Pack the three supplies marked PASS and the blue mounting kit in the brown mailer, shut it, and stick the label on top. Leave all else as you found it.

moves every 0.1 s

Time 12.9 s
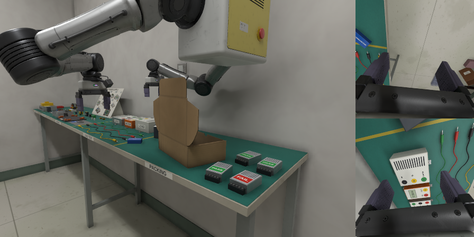C509 R465515557500600500428500430094e540497542 L417523450500600500428500430094e416483368

hold
R500498500 L500498500
R500494500e500494500 L500494500e500494500
R500487500e500487500 L500487500e500486500
R500481500e500481500 L500481500e500481500
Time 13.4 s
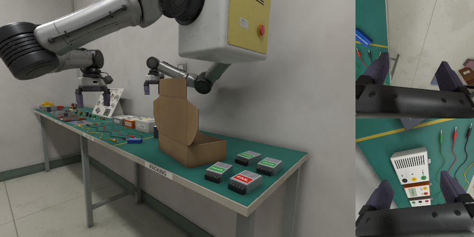C509 R465511557500600500429500430094e540495542 L417519450500600500429500430094e416480368

R500477500e500479500 L500477500e500479500
R500474500e499477501 L500474500e499478501
R500476500e499478501 L500476501e499478501
R500479500e500479500 L499479500e500479500
R500481500e500479500 L500481500e500480500
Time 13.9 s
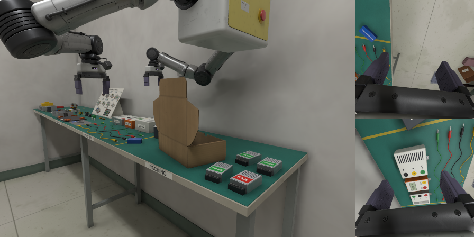C509 R465498557500600500428500430094e540483543 L417506450500600500428500430094e416469368

R500480500e500480500 L500480500e500480500
R500479500e500480500 L500479500e500480500
R500479500e500480500 L500480500e500480500
R500482500e500480500 L500482500e500481500
R500481500e500480500 L500481500e500480500
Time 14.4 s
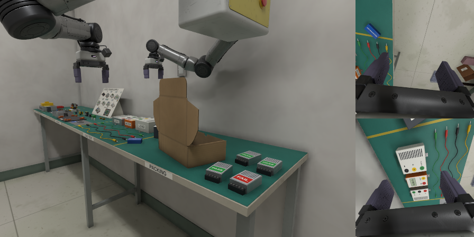C509 R465487557500600500429500430094e540472543 L417495450500600500429500430094e416458368

R500480500e500480500 L500480500e500480500
R500480500e500480500 L500480500e500480500
R500481500e500480500 L500480500e500480500
R500482500e500480499 L500482500e500480500
R500485500e501481499 L500485500e501481499
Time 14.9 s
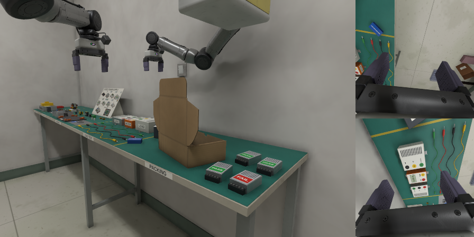C509 R465477557500600500428500430094e540461543 L417485450500600500429500430094e416446368

R500491500e501487499 L501491500e501488499
hold
L500500500
hold
hold
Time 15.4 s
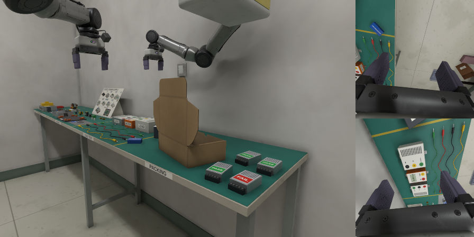C509 R465476557500600500428500430094e540458542 L417483450500600500428500430094e416444368

hold
B500500501
B500500504
B501500509
B502500514
B502500520
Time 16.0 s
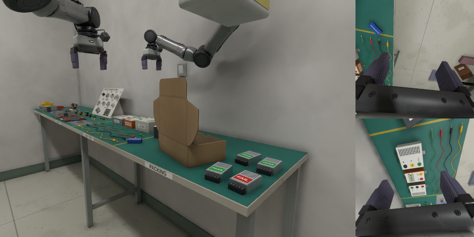C509 R462476556500600500430500429094e537458543 L417483447500600500430500429094e417443365

B503500525
B503500530
B504500535
B505499540
B506499544
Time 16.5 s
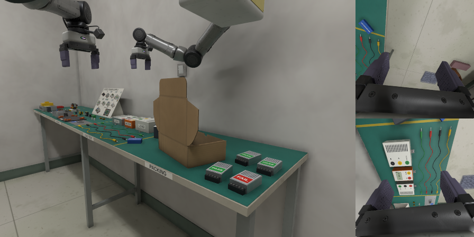C509 R446476546500600500439500420094e522457543 L414483433500600500439500420094e425443352

B507499549
B507499553
B508499558
B509498561
B510496565
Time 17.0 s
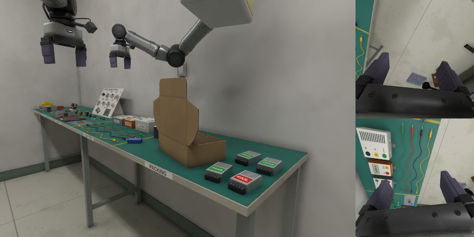C509 R421476527500600500457500410094e497457539 L414483409500600500457500410094e441443332

B510496568
B511496571
B512494574
B512493577
B512492579
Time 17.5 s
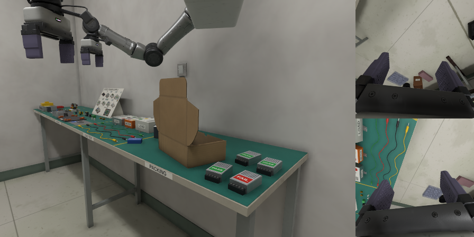C509 R396475497500600500484500401094e465457529 L421483382500600500484500401094e468443315

L500500499 B512491581
B512490582
B512489584
B512488585
B511487585
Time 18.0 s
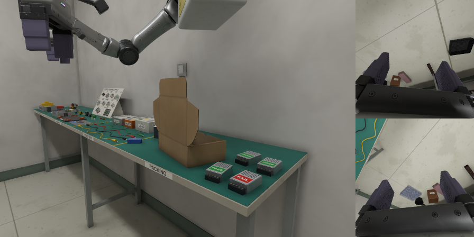C509 R380475461500600500512500401094e435457509 L437483358500600500512500401094e504443307

B510486585
B509485585
B508485585
B507485585
B506485584
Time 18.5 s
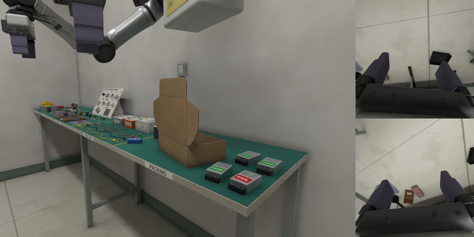C509 R377475415500600500546500411094e413457483 L466483339500600500546500411094e544443314

B504485582
B503485580
B503486578
B502487576
B500488573
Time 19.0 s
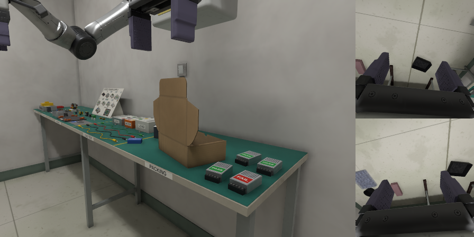C509 R389475380500600500571500429094e403457455 L497483333500600500571500429094e579443333

B499488570
B500489567
B499490564
B498492560
B499493556
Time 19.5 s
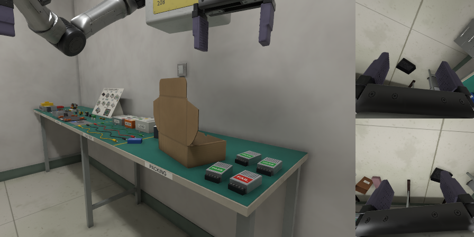C509 R409476355500600500586500449094e404457431 L526483337500600500586500449094e605443357

B499493552
B498494547
B498495543
B498496538
B498497534
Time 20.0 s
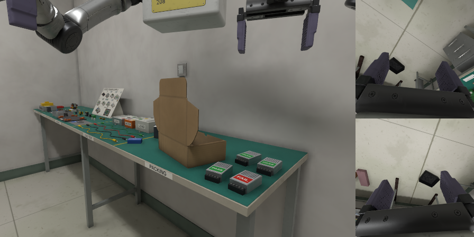C509 R427475341500600500594500465094e409457415 L545483344500600500594500465094e620443378

B499497528
B499498523
B499499518
B500499513
B500499507
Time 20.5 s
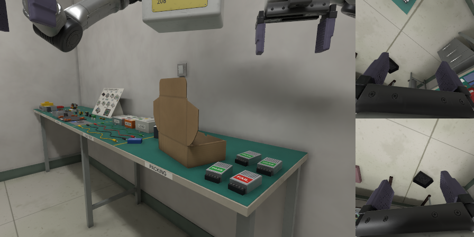C509 R437476335500600500596500473094e412458408 L554483348500600500596500473094e626443388

hold
hold
hold
L498507506500501500482
L495517514500503500500
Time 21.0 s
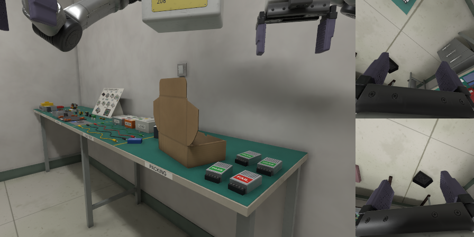C509 R438475335500600500596500473094e412457408 L554484349500600500596500473094e626444389

L492528523500505500500
L490535529500506500500
L489538532500507500500
L488538533500507500500
L488538532500507500500
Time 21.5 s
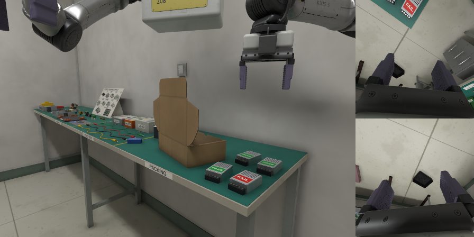C509 R438475335500600500596500473094e412457408 L549503364500600500593500462076e624452395

L489538532500507500500
L489538532500507500500
L489539532500507500500
L488539532500507500500
L488538532500506500500
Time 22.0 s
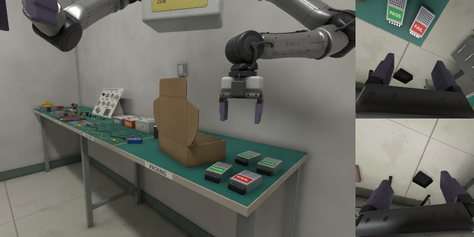C509 R438475335500600500596500473094e412457408 L542524382500600500587500450076e619463403

L489538532500506500500
L489538532500507500500
L490537530500507500500
L491537526500505501500
L493536519500504501500e487512509
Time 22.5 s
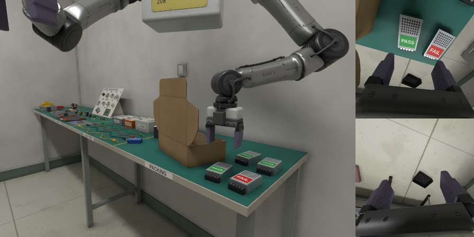C509 R438475335500600500596500473094e412457408 L536545398500600500580500440076e612473412

L495534514500503500500
L497526506
L499517503
L501508500
hold
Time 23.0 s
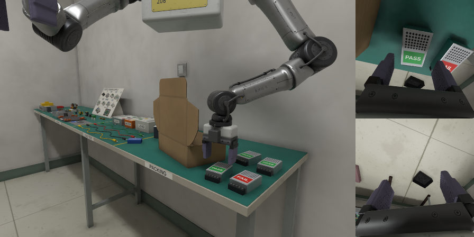C509 R438475335500600500596500473094e412457408 L535558402500600500579500438076e608477415

hold
hold
L500509501500500500493
L500519502
L499523503
L500520502500499500500
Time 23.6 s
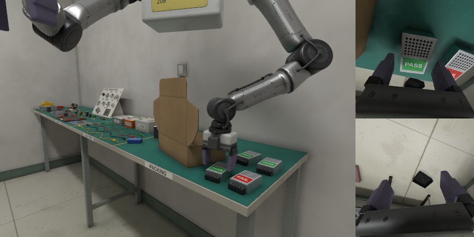C509 R438475335500600500596500473094e412457408 L535563403500600500579500438076e605479416

L500512501
hold
hold
L500500499500500500475
hold
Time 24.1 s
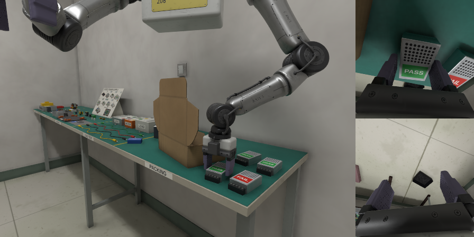C509 R438475335500600500596500473094e412457408 L534567403500600500579500439065e604480417

hold
hold
L500498500
L500489500
L500478500
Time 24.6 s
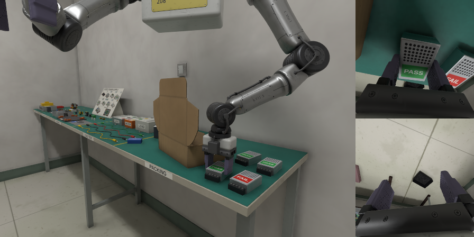C509 R438475335500600500596500473094e412457408 L534567403500600500579500439056e605479417

L500464500500501500500
L499455502500503500500e516488491
L499456509500504500500e514489492
L498464517500505500500
L496474527500506500500
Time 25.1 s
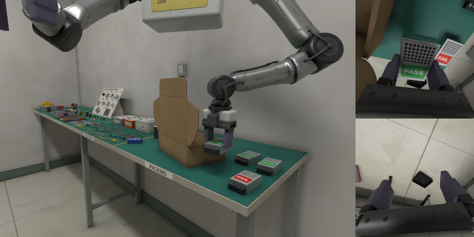C509 R438475335500600500596500473094e412458408 L534544407500600499576500434055e612474414

L494483535500506500500
L493492543501507500500
L492497549501507500500
L490499551500507500500
L487500550500507500500
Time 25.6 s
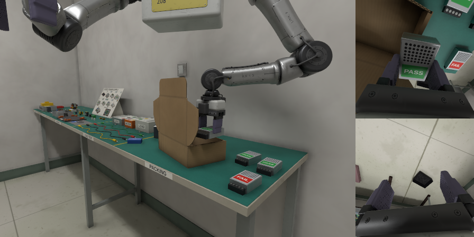C509 R438475335500600500596500473094e412458408 L530540430500600500567500425055e610478424

L483500548500507500500e481514521
L479500546500507500500e477515520
L475500543501507500500e472516521
L471500542501506500500e468516523
L469501541500506500500e465515523
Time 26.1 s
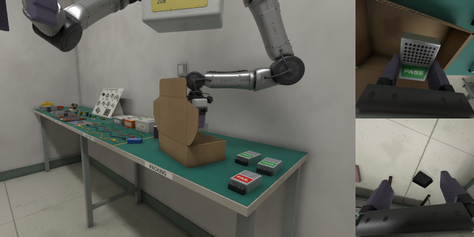C509 R438475335500600500596500473094e412457408 L517540455500600500556500417055e596487436

L470502538500507500500
L475506532500506500500
L480510524500504500500
L488511515
L494510507501501500500
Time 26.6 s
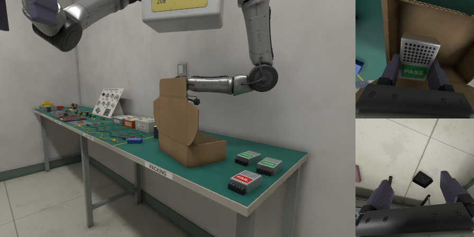C509 R438475335500600500596500473094e412457408 L505544470500600500549500413055e582491445

L499506502
L500501500
L500499500
hold
L500502500
L500514500
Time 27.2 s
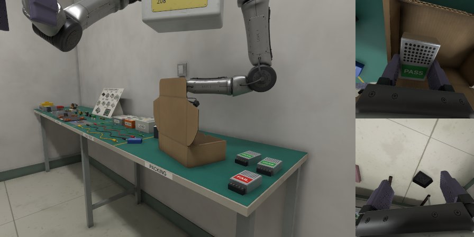C509 R438475335500600500596500473094e412458408 L504546471500600500548500412055e581491445

L500527500
L500537500e492502498
L501541500e490502498
L500531499e491501500
L500518500500500500510e495501501
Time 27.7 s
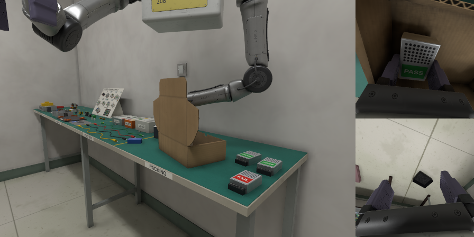C509 R438475335500600500596500473094e412457408 L504565471500600500548500412055e577492445

L500507500500500500505e498501500
hold
hold
L501498500
L501489500
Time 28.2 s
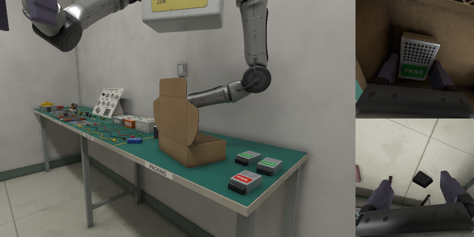C509 R438475335500600500596500473094e412458408 L504566471500600500548500412060e577492445

L500478500
L502466499
L506459496500500500516
L514464489500499500500e520495490
L522476481499497500500e525493485
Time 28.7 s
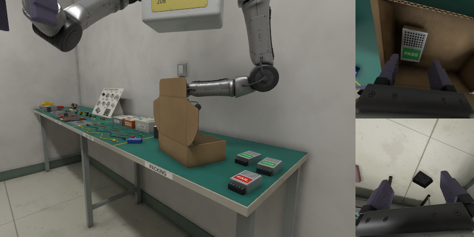C509 R438475335500600500596500473094e412458408 L507549469500600501549501413060e584491443

L531488473499496500500
L538497468500496500500
L541501464500495500500
L541502464500495500500
L541503465500495500500e538478477
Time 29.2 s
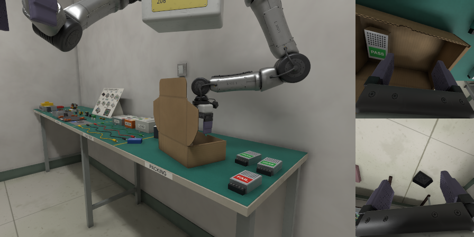C509 R438475335500600500596500473094e412457408 L527546452499600500556500417076e605482433

L542503465500495500500e536475477
L542502464500495499500e535473479
L541502465500495499500e532472482
L541502465499495500500e530470483
L541502465499496500500
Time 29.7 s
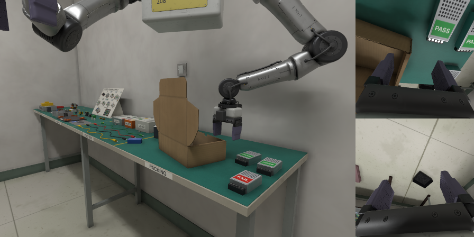C509 R438475335500600500596500473094e412457408 L548547435500600500563500422076e624467422

L541502465500496500500
L541503466500495500500
L539505467500495500500
L535507471500496500500
L527513477500497500500
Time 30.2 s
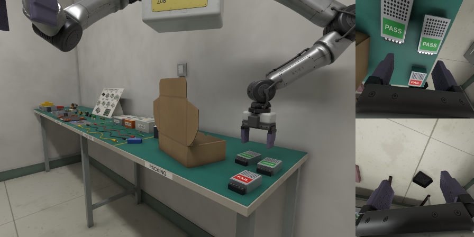C509 R438475335500600500596500473094e412457408 L570549417500600500570500428076e635452416

L519518484500498500500
L509519492
L503516497
L501509500
L501503500
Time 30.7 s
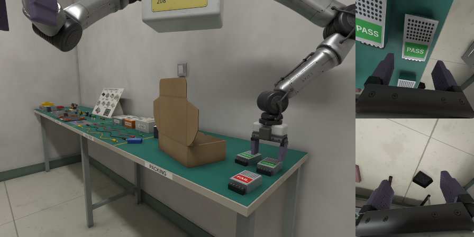C509 R437475335500600500596500473094e412457408 L577558411500600500571500430076e634453416

hold
hold
L499509501500499500493
L500518501
L499522501
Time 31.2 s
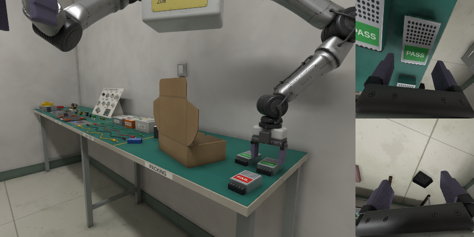C509 R438475335500600500596500473094e412457408 L577561411500600500572500431076e633456416

L500520500e490511499
L500512500
hold
hold
L501500501500500500475
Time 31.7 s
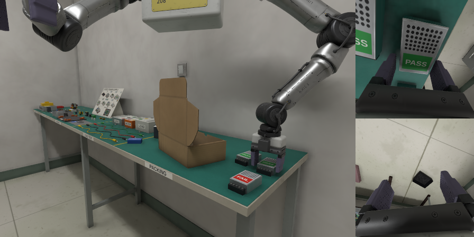C509 R438475335500600500596500473094e412457408 L577568411500600500572500431069e630459416

L500500500
hold
hold
R500501502500500500496 L500498500
R501505510e492504508 L500489500
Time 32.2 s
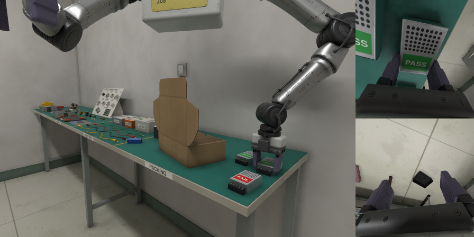C509 R438476336500600500596500473094e412458408 L577567411500600500572500431056e630459416

R501510522500499500500e482506516 L501477500
R502516535500498500500e471506526 L500464501500501500500
R503521545500498500500e464503533 L498455502500502500500
R503524551500497500500e461499535 L492456505500503500500
R503524551501497499500e462494534 L486464510500504500500
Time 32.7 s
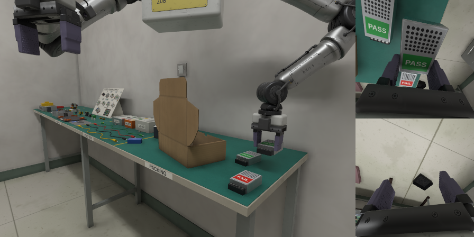C509 R439485355499600499597501477090e396460422 L576548412500600499570500429055e637448415

R503523551501498499500e465491532 L477475516501504500500
R503523551501498499500e474497534 L470484521501504500500
R503524552501498500500e482504537 L463493526500505500500
R503524551500497500500 L459498530500505500500
R503523550 L456500531500505500500
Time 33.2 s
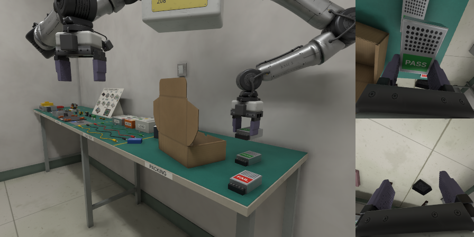C509 R440498383500600500598500481090e383459441 L559540424500600500563500423055e631457417

R503523550500498500500 L456500530500505500500
R503523550501497500500 L457500530500505500500
R503523550501497500500 L457500531500505500500e464534512
R503523550500498499500 L456500531500505500500e461532512
R503523551500498499500e495500541 L457500529501505500500e460530514
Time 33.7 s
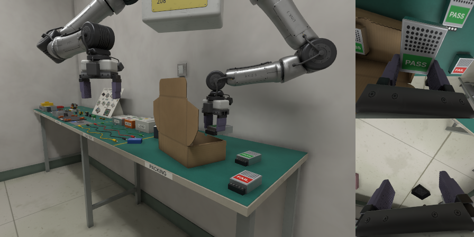C509 R441509408500600500599500486090e378460462 L537541439500600499556500417055e613476424

R503523550500497500500 L458500530501505500500e459527517
R504524550500497500500 L460501529500504500500e459523517
R503523550500498500500 L465506524500504500500
R503523550500498500500 L473510518500503500500
R504523550500497500500 L485511512
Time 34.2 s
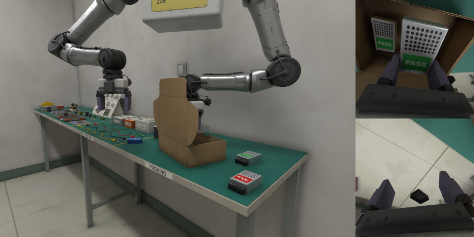C509 R442522436500600500599500490090e376458482 L515543453500600500549500413055e593488432

R503523550 L493510506500501500500
R503523550500498500500 L498506501
R503523550500497500500
R504523550 L500499500
R503523550501498500500
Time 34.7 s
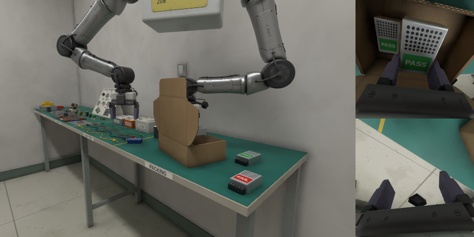C509 R444536466500600499600500495090e377455497 L512546455500600500548500412055e590489434

R502523551501497500500e504496518
R502523550500497500500e505498516
R503524547500498500500
R503525543500498500500
R503527534
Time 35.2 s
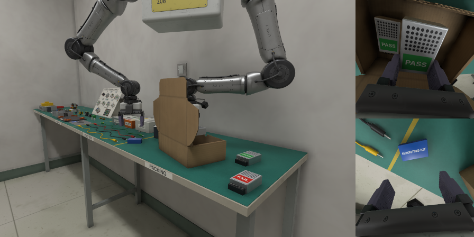C509 R445548490500600500600500499090e381455507 L512546455500600500548500412055e590489434

R502528524500499500500
R501524513
R500518505
R499510500
L500500500
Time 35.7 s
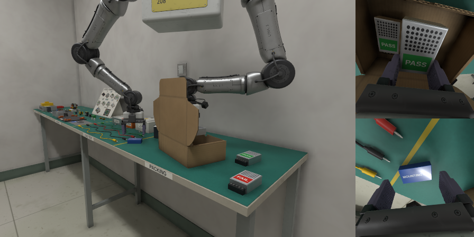C509 R446560499500600500600500501090e386459509 L512546455500600500548500413055e590489434

hold
R500499500
L500502500
L500514500
R500502500500500500493 L500527500
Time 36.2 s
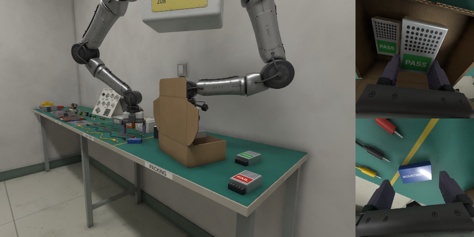C509 R446560499500600500600500501090e386459509 L512551455500600500548500413055e590489434

R500509500 L500537500
R500517499 L501541500e489503501
R501521499 L501531500
R501520499500501500500 L500517499
R501513500e505507495 L500507500
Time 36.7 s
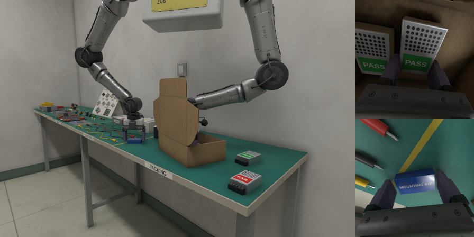C509 R446570499500600500600500500083e390463508 L513567455500600500548500413055e586490435

hold
hold
R500499500500500500482 L500500500500500500510
L500500500500500500505
hold
hold
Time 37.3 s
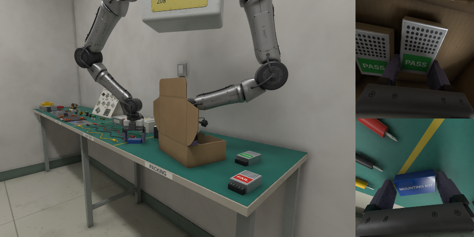C509 R446570499500600500600500500083e390464507 L512567455500600500548500412055e585490435

hold
hold
R500499500 L500498500
R500490500 L501488500
R500478500500500500493 L501477500
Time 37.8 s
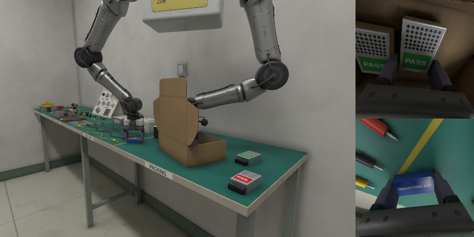C509 R446568499500600500600500500069e389463508 L512565455500600500548500413060e586490435

R502466501500503500504 L503465499
R506458503500505500500 L506459497500499500516e515495493
R513461506500508500500 L516465492500498500500
R521469509500512500500 L527475487500498499500
R532480514500514500500 L539487482500498499500
